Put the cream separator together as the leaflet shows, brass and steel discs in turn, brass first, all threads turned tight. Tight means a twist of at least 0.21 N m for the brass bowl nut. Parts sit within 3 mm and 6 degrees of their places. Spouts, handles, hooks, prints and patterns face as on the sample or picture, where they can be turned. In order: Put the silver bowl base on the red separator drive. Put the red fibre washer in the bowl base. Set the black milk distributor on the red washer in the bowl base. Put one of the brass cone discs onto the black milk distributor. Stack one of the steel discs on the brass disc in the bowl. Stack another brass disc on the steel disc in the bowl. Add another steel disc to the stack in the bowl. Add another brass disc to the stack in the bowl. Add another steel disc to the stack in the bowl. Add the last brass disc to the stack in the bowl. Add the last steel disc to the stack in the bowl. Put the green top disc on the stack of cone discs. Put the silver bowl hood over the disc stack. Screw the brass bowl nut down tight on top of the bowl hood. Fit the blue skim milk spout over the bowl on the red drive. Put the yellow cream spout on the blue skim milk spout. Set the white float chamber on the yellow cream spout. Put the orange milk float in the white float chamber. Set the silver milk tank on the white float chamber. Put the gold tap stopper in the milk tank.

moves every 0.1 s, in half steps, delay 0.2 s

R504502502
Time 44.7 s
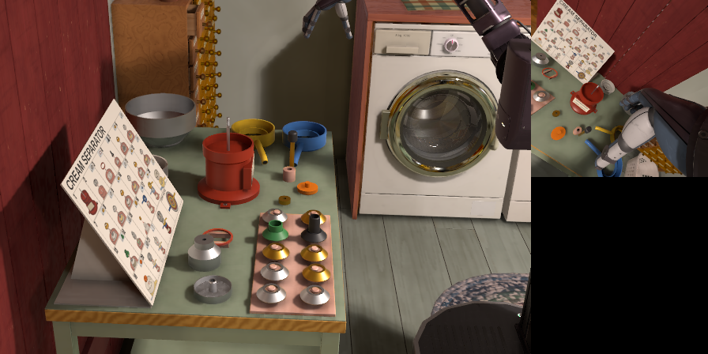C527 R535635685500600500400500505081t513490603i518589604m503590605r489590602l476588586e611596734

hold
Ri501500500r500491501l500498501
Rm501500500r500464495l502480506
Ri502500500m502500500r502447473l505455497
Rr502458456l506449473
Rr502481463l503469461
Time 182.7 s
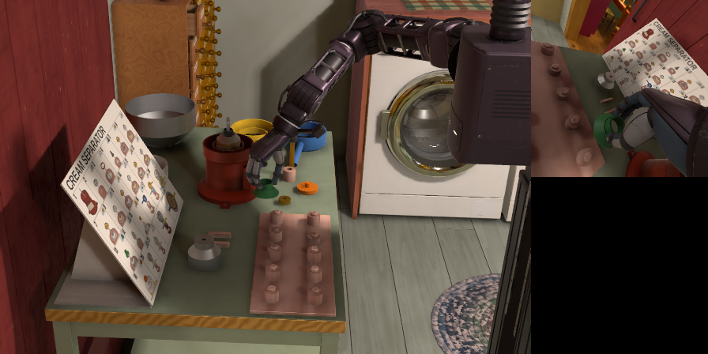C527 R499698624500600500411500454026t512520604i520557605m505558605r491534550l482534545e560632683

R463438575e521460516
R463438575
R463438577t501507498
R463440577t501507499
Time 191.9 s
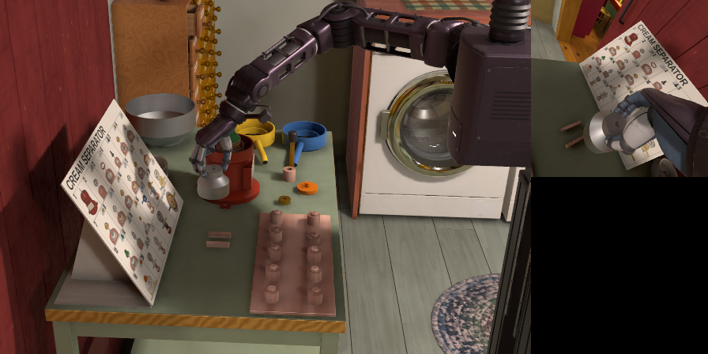C527 R472688618500600500412500453035t512516604i520563605m505563605r492533549l482534544e543623668

R513436585r499501499l500501499
R512440589e545478536
R510444591
R510448593
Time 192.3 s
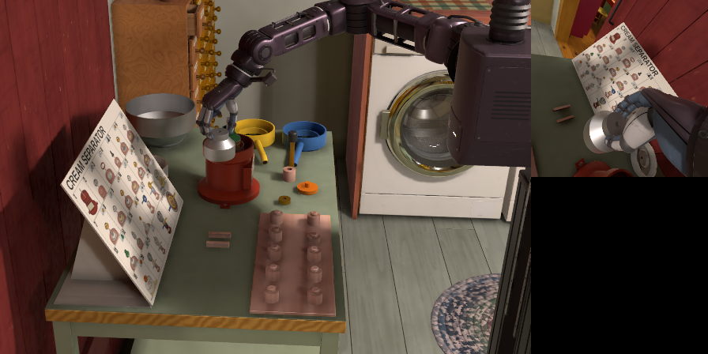C527 R475674637500600500412500453035t512516604i520563605m505563605r492534548l482534543e553618678

R510464597r500501499
R508480599
R505500579
R503510554
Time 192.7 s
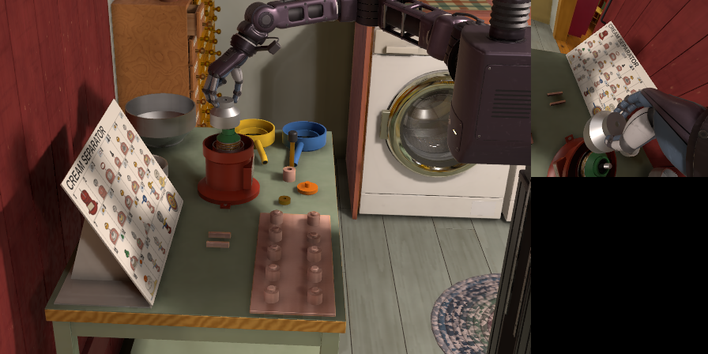C527 R477664657500600500412500453035t512516604i520563605m505563605r491535547l482535543e561616684

R502510524
R501502506
hold
hold
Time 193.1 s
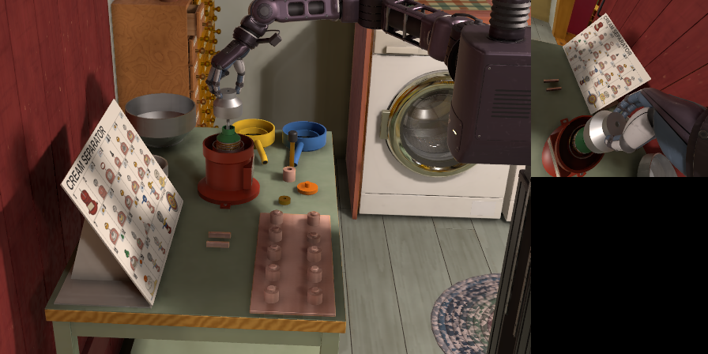C527 R477665670500600500412500453035t512516604i520563605m505563605r491536547l482535543e563618685

hold
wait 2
R502524496
R504550498
R502566498e496522500
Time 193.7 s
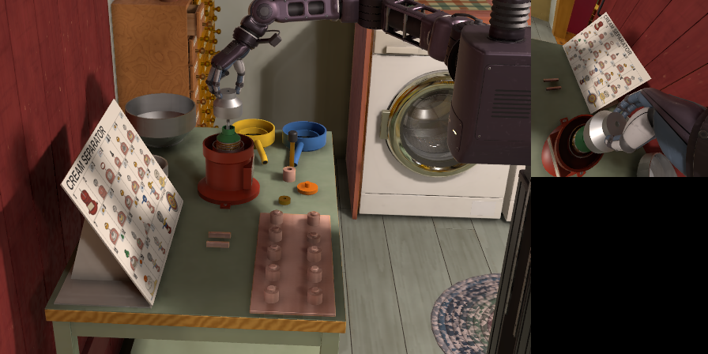C527 R477666670500600500412500453035t512516604i520563605m505563605r491536547l482535543e563618685

R502568498e494520497
R502554498
R502534498
R502528498
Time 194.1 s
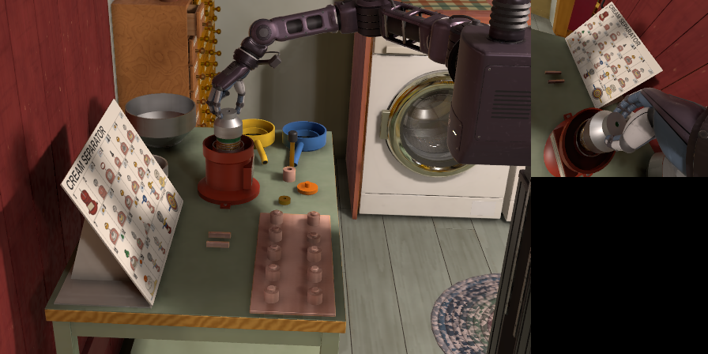C527 R477680670501600500412501453035t512516604i520563605m505563605r491536547l482535543e562623685

R502532498
R502522498
hold
hold
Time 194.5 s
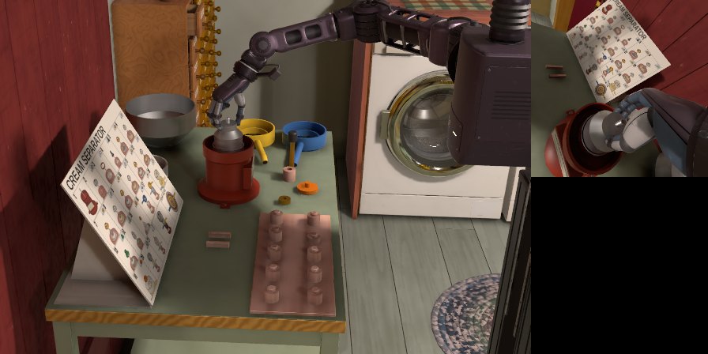C527 R477687670501600500412500453035t512516604i520563605m505563605r491536547l482535543e561626684

Rt501511498i498494499m501494498
Rt500504500i499498500m500498500
R502496498t500499500i500501500m500501500
R502492498t500497500i501503500m499503500
R502480498t500495500i501505500m500505500
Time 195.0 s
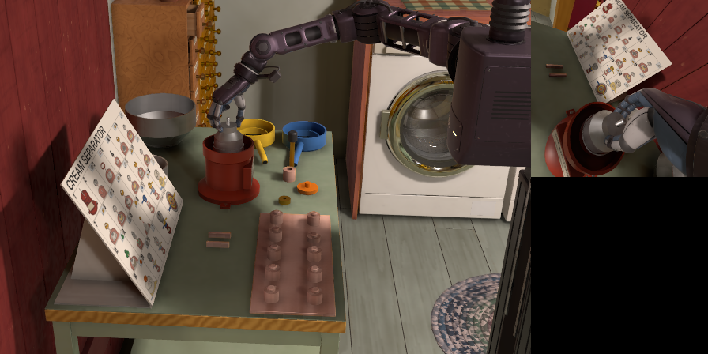C527 R477687670500600500412500453036t512515604i520564605m505563605r491536547l482535543e561626684

R502466498t500494500i500505500m500506500r500500503l500499503
R502458496t500496500m500504500r500499503
R500462496m500501500r500498506l501498505
R500474498r500500503l500500503
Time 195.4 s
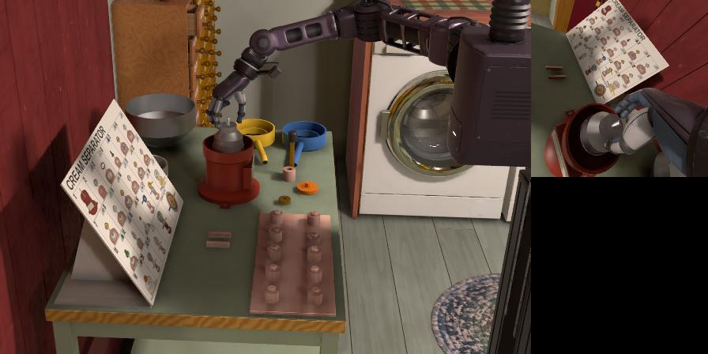C527 R477683670500600500411500453046t512510604i520569606m505569605r491536547l482535543e562625685

Rr500500503l500500502
R502498498l500500501
Rr500500502l500500501
hold
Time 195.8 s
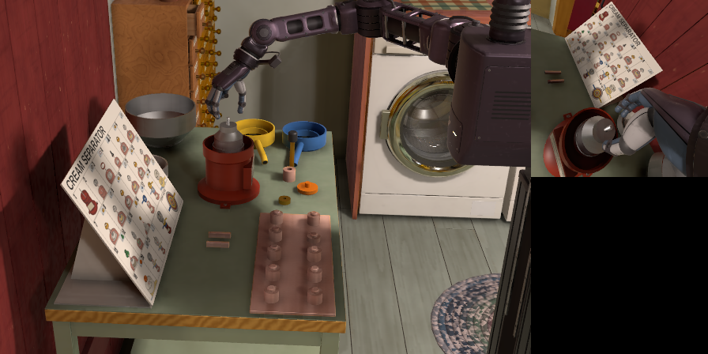C527 R477678670500600500411500453049t512509604i520570605m505570605r492535553l482534548e562623685

Rl500500501
Rr500500501
hold
Rr500499501l501500501
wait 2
Rl500499500 B500498500
B501492500
B503482500
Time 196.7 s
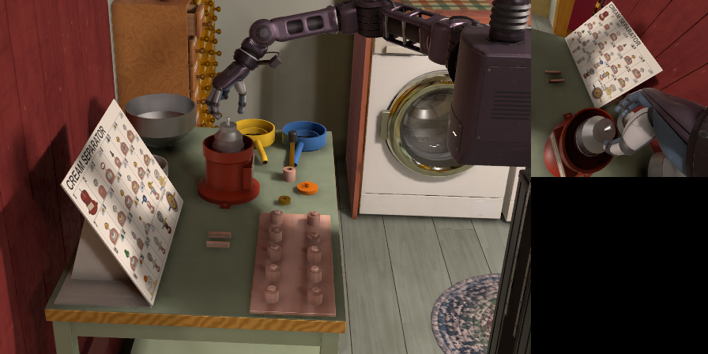C527 R477678670500600500412500453049t512509604i520570605m505570605r492534556l482534550e562623685

B505472500
B507463500
B508457500
B508451500
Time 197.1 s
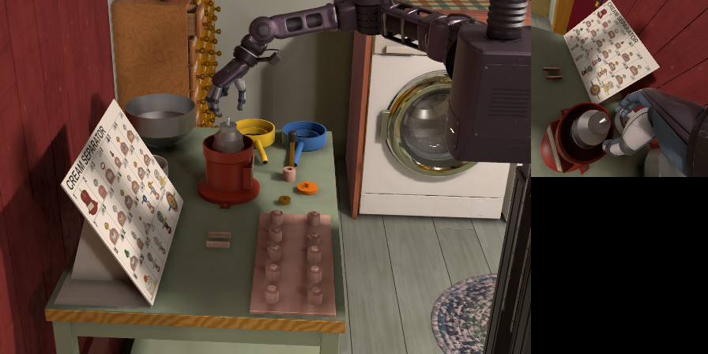C527 R477678676500600500412500453049t512509604i520570605m505570605r492534556l482533550e561623692

B509446501
B510441501
B510440500
B510440500
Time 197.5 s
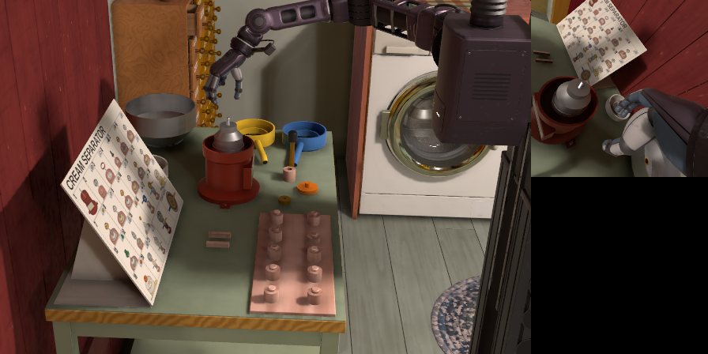C527 R474678697500600500412500453049t512509604i520570605m505570605r492534556l482533550e559623712

B510441500
B509444500
B508449500
B508456501
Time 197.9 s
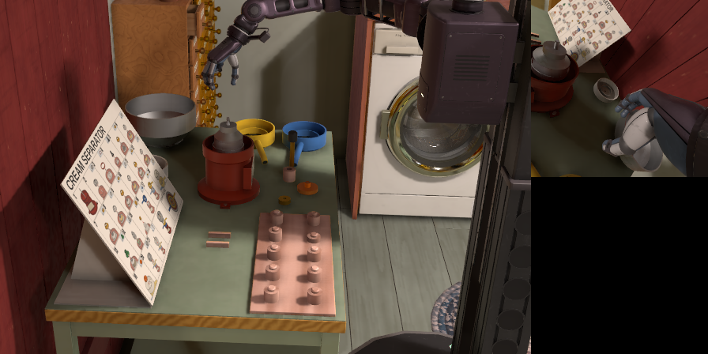C527 R471678722500600500412500453049t512509604i520570605m505570605r492534556l482533550e555623737

B507463501
B505470500
B503479500
B502488500
